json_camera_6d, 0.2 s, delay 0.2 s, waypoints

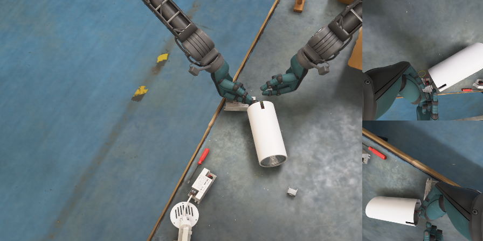R 199 -61 1503, 84 51 -20, -5 44 90, 0, tips 15 40 124, 17 53 126, 6 44 67, -10 41 59. L 250 -90 1495, -93 35 16, -30 -43 -85, 4, tips 15 -33 124, 16 -60 125, 7 -44 74, -10 -40 66. Base. Camera 1352, -8 -49 -87
{"right": {"position": [0.199, -0.061, 1.503], "rotation": [-0.542, 0.740, -0.398, -0.053, 0.443, 0.895], "gripper": 0.000, "thumb": [0.015, 0.040, 0.124], "index": [0.017, 0.053, 0.126], "middle": [0.006, 0.044, 0.067], "ring": [-0.010, 0.041, 0.059]}, "left": {"position": [0.250, -0.090, 1.495], "rotation": [0.227, 0.835, -0.501, -0.303, -0.428, -0.851], "gripper": 0.004, "thumb": [0.015, -0.033, 0.124], "index": [0.016, -0.060, 0.125], "middle": [0.007, -0.044, 0.074], "ring": [-0.010, -0.040, 0.066]}, "base": [0.000, 0.000, 0.000]}

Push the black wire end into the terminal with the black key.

{"right": {"position": [0.215, -0.063, 1.503], "rotation": [-0.633, 0.749, -0.193, 0.050, 0.288, 0.956], "gripper": 0.000, "thumb": [0.017, 0.047, 0.122], "index": [0.018, 0.047, 0.124], "middle": [0.006, 0.044, 0.067], "ring": [-0.010, 0.041, 0.059]}, "left": {"position": [0.251, -0.090, 1.496], "rotation": [0.227, 0.835, -0.501, -0.304, -0.428, -0.851], "gripper": 0.004, "thumb": [0.015, -0.033, 0.124], "index": [0.015, -0.061, 0.125], "middle": [0.007, -0.044, 0.074], "ring": [-0.010, -0.040, 0.066]}, "base": [0.000, 0.000, 0.000]}
